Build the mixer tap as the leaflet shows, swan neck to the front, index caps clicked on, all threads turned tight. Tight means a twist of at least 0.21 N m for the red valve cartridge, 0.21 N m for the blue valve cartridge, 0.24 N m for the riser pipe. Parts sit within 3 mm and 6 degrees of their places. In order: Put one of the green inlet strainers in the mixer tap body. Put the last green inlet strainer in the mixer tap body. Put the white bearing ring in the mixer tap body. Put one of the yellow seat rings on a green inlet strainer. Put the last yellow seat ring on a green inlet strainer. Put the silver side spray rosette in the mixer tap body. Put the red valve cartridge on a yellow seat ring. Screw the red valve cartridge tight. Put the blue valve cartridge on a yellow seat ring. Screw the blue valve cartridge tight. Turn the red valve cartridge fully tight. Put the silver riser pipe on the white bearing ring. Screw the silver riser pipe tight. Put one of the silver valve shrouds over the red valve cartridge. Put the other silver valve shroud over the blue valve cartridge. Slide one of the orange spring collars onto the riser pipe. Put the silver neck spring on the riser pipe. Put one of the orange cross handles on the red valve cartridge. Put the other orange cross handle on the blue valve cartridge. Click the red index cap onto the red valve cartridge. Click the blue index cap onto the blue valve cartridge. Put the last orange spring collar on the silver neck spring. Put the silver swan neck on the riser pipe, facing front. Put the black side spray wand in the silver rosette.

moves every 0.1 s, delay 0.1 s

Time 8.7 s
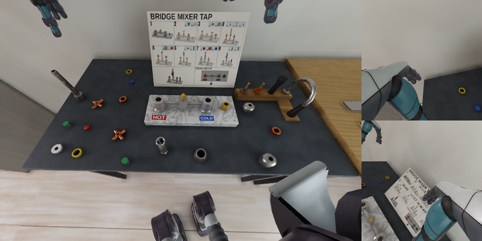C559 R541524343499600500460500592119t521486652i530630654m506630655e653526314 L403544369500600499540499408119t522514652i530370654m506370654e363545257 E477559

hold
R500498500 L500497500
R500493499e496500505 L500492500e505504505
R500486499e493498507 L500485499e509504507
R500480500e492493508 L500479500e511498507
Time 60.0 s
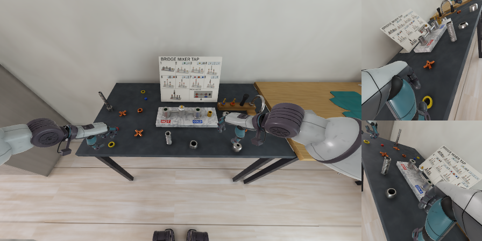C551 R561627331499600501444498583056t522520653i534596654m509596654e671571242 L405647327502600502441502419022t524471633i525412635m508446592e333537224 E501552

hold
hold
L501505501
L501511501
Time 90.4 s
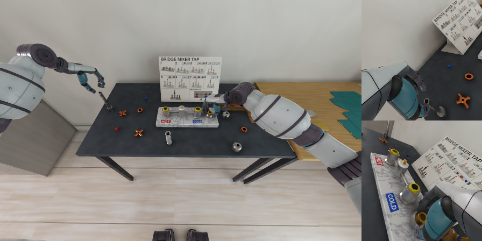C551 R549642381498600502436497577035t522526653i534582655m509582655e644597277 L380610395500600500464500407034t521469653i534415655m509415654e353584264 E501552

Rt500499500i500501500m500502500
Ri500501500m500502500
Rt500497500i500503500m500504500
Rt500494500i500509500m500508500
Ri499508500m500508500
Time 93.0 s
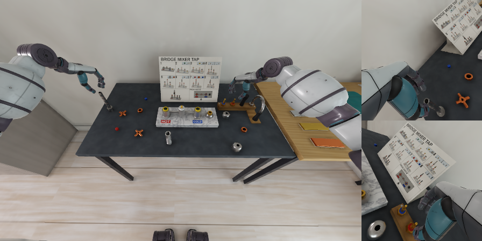C551 R591624406499600500449499586047t522524653i533592655m509592655e649583280 L380610395500600499464499407034t521469653i534415655m509415654e353584264 E501552

hold
R500500500
hold
hold
R500504501
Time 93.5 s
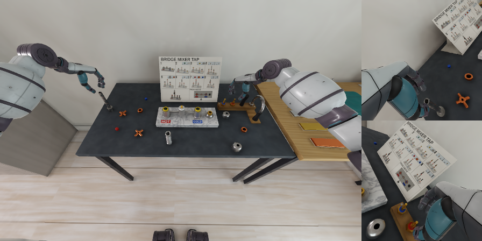C551 R592626406500600501449499586047t522524653i533592655m509592655e649584280 L380610395500600499464499407034t521469653i534415655m509415654e353584264 E501552

R501511501500499500500
R501522500
R501529500
R500532500
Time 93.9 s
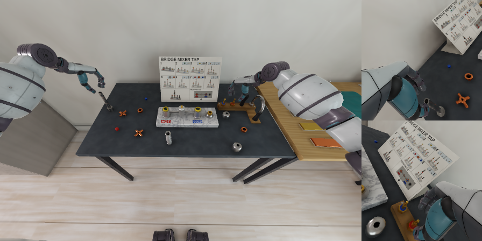C551 R592631407500600501448499585047t522524653i533592655m509592655e649586280 L380610395500600499464499407034t521469653i534415655m509415654e353584264 E501552

R500528500
R500521499
R500513500 L500500500
R500506500
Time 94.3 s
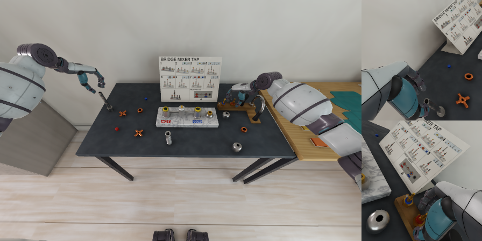C551 R592642406500600500448500585047t522524653i533592655m509592655e647590279 L380610395500600499464499407034t521469653i534415655m509415654e353584264 E501552

hold
hold
Rt500502500i500498500m500498500
Rt500505500i500495500m500495500
Rm500495500
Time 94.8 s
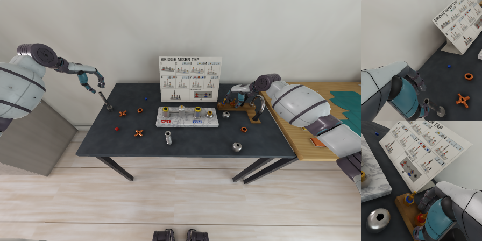C551 R592644406500600501448499585047t522524653i533591655m509591655e646591279 L380610395500600499464499407034t521469653i534415655m509415654e353584264 E501552

Rt500505500i500495500m500495500
Rt500505500i500494500m500495500
Rm500495500
Rt499505500i500494500m500495500
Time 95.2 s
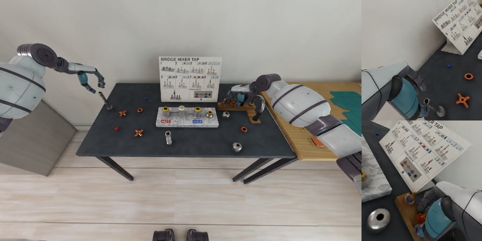C551 R592644406500600501448499585033t522531654i534585655m509584655e647591279 L380610395500600499464499407034t521469653i534415655m509415654e353584264 E501552

Rt499505500i500494500m500495500
Rt500499500i500494500m500495500
Ri500497500m500499500
Rt501513497i499495498m500495498
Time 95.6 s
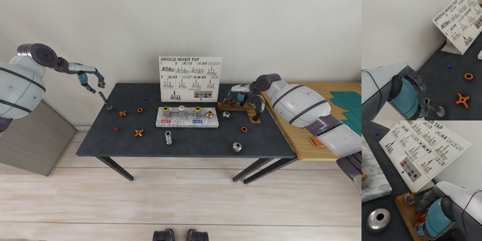C551 R592644406500600501448499585027t521532654i534579655m509579655e647591279 L380610395500600499464499407034t521469653i534415655m509415654e353584264 E501552

R501501500t502527492i499490496m500491495
Rt503535488i498486495m500486494
Rt503532489
Ri497485495m499486494
hold
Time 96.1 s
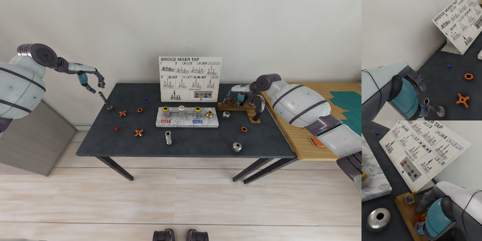C551 R592644406500600501448499585022t522536653i534578654m509579654e647591279 L380610395500600499464499407034t521469653i534415655m509415654e353584264 E501552

hold
R500496501
R500490501e503494501
R500482500e505491501
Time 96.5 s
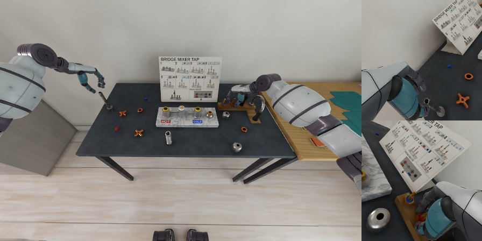C551 R592644406500600500448500585022t522536653i534578654m509578654e646591279 L380610395500600499464499407034t521469653i534415655m509415654e353584264 E501552

R500475500e505489502
R500468500
R499463501
R497456500500499501500
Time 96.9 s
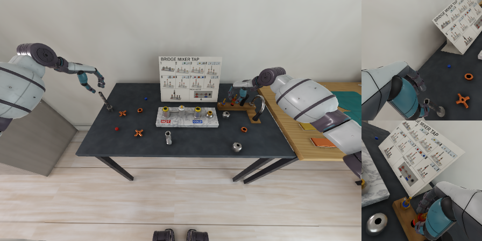C551 R592634406500600501448499585022t522536653i534578654m509578654e648586279 L380610395500600499464499407034t521469653i534415655m509415654e353584264 E501552

R492452499
R479458496500497500500
R463471492500495500500
R453485490500494500500e491499513
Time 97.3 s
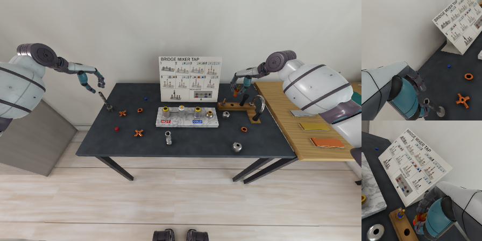C551 R588615406499600501446499584022t522536653i534578654m508578654e649581282 L380610395500600499464499407034t521469653i534415655m509415654e353584264 E501552

R449495490499494500500e489502514
R448499490499493500500
R447501489500493500500
R447500489500493500500
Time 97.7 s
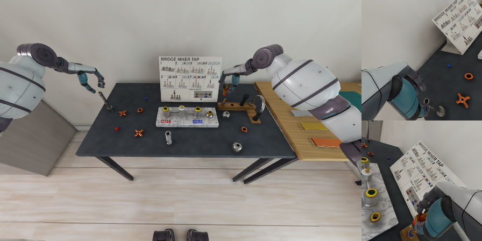C551 R570611401500600501440499580022t522536653i534578654m508578654e645582288 L380610395500600499464499407034t521469653i534415655m509415654e353584264 E501552

R447500488500493501500
R447500488500493501500
R448501489500493500500e479505518
R447500489500493500500e477504519
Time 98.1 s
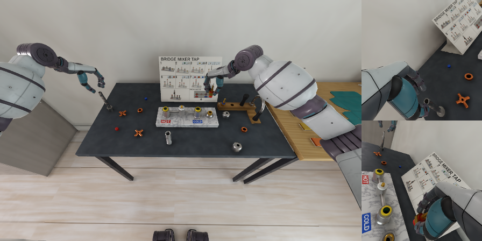C551 R545612395499600501431499572022t522536653i534578654m508578654e636586294 L380610395500600499464499407034t521469653i534415655m509415654e353584264 E501552

R447499489500493500500e475505519
R447501489500493501500e474507519
R447500489500493501500
R447500488500493501500
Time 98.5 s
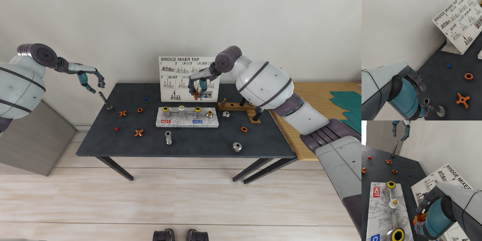C551 R522612390499600501424499565022t522536653i534578654m508578654e626588302 L380610395500600499464499407034t521469653i534415655m509415654e353584264 E501552

R447499489500493500500
R448501489500494500500
R448500489500494500500
R449500488500493500500
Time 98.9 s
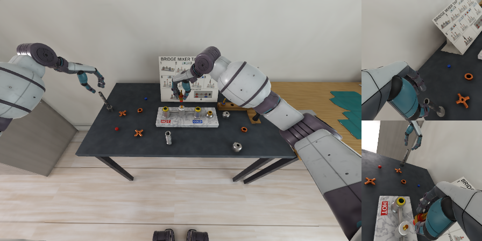C551 R500612385499600501418499557022t522536653i534578654m508578654e612591310 L380610395500600499464499407034t521469653i534415655m509415654e353584264 E501552

R452502490500493501500e468501515
R465510493500496501500
R480518495500498500500
R492519497
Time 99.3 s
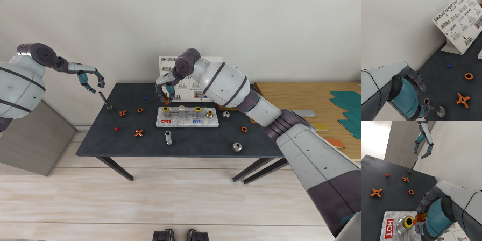C551 R481614380499600500413499550022t522536653i534578654m508578654e600592315 L380610395500600499464499407034t521469653i534415655m509415654e353584264 E501552

R498513499501499501500
R501507501
hold
hold
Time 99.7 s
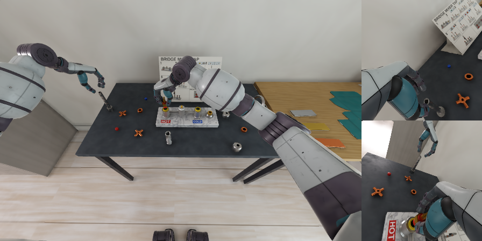C551 R479620380499600501413499548022t522536653i534578654m508578654e598595314 L380610395500600499464499407034t521469653i534415655m509415654e353584264 E501552

hold
R499503499
R499507498
R500509498
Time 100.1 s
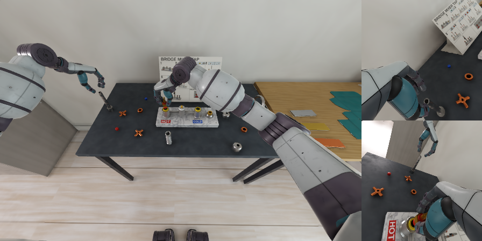C551 R478621380499600501413498548022t522536653i534578654m508578654e598595314 L380610395500600499464499407034t521469653i534415655m509415654e353584264 E501552

R500508499
R500507500
R500506500
R500503500
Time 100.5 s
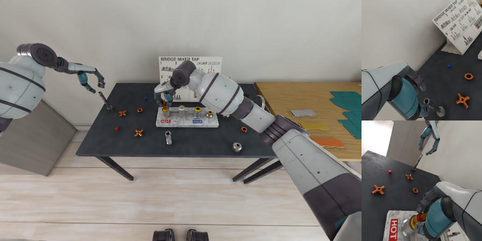C551 R478625379499600501413499548022t522536653i534578654m508578654e598597313 L380610395500600499464499407034t521469653i534415655m509415654e353584264 E501552

R500501500
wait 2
R500502500500500499500
R500504500
R499505500
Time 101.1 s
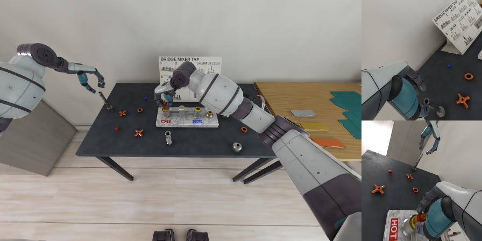C551 R478625379499600501413499548022t522536653i534578654m508578654e598598312 L380610395500600499464499407034t521469653i534415655m509415654e353584264 E501552

R500504500499500500500
R500502500
hold
hold
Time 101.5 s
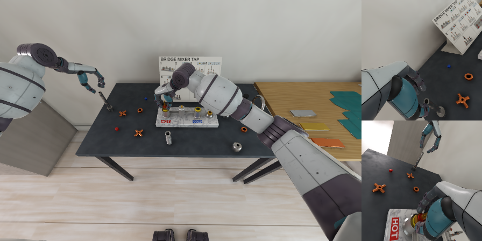C551 R478627379499600500413500548022t522536653i533578654m508578654e598598312 L380610395500600499464499407034t521469653i534415655m509415654e353584264 E501552

R500501500500519499500
R500501500500537499500
R499501500501546499500
R499501500501548499500
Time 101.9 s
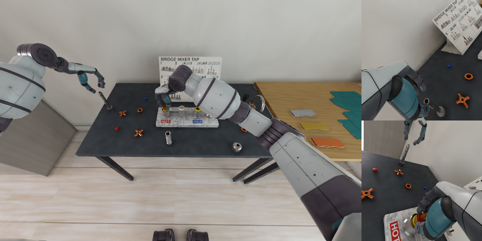C551 R478627379500600499434500575022t521536653i534578654m508578654e597601311 L380610395500600499464499407034t521469653i534415655m509415654e353584264 E501552

R499501500501549499500
R499501500501550499500e458514503
R499500500501550499500
R499500500501549498500
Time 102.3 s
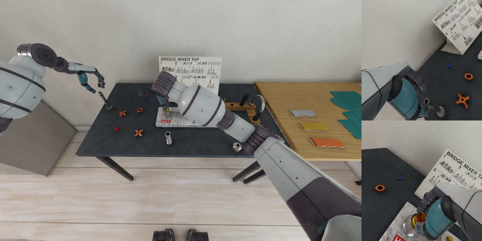C551 R478627380499600500500500600022t521536653i533578654m508578654e584608310 L380610395500600499464499407034t521469653i534415655m509415654e353584264 E501552

R499500500500538498500e456505504
R499500500500524498500
R498499499500515498500e487487511
R498499500500513499500e505461527
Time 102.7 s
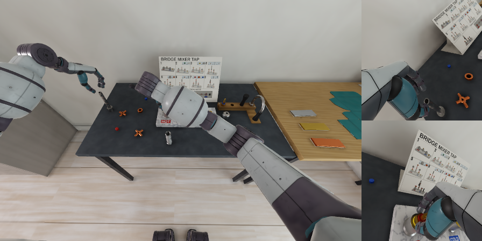C551 R479627379499600500546500589022t520536653i534578654m508579654e567611311 L380610395500600499464499407034t521469653i534415655m509415654e353584264 E501552

R499500500500513499500e514442536
R500500500499513499500e510442533
R500499501499513500500e502450525
R500499501499516500500e496450523
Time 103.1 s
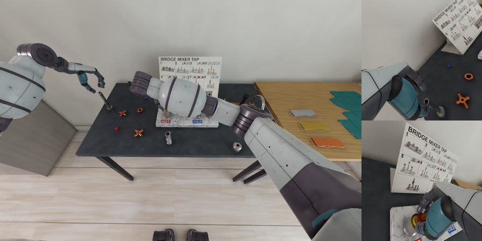C551 R478627379500600501562499579022t520537653i534578654m508579654e570592323 L380610395500600499464499407034t521469653i534415655m509415654e353584264 E501552

R500499500499523500500e488440524
R500499501499528500500e479438522
R500499501499528500500t503521494i498489497m500489496e477448516
R501499501499518500500t501506499i500497499m500497499
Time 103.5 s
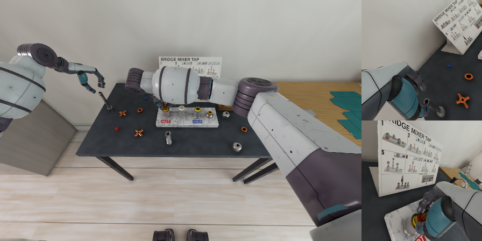C551 R478628379500600501585500553022t520537653i534578654m508579654e566570332 L380610395500600499464499407034t521469653i534415655m509415654e353584264 E501552

Rt500499500i500501500m500501500e493490503
hold
Ri500501500m500501500
Rt501500500i500501500
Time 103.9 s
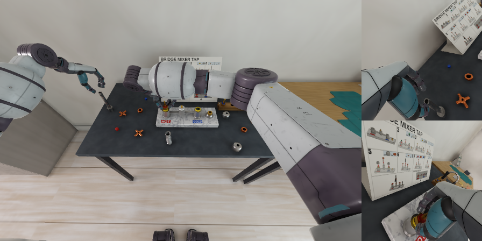C551 R478628379500600500590500544026t519534653i534580655m508581654e562563334 L380610395500600499464499407034t521469653i534415655m509415654e353584264 E501552

Rt500498500i500504500m500503500
Rt501494500i500507500m500508500
Rt502493500m500508500
R500500500t502496500m500504500
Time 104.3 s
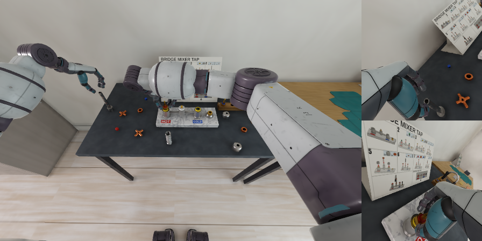C551 R478627380500600500590500544035t520530653i534585655m508586654e562563334 L380610395500600499464499407034t521469653i534415655m509415654e353584264 E501552

Rt501499500
hold
Rm501499500
R500502500e499496501
R500504500500495500500t500498500i500503500m500502500e502491502
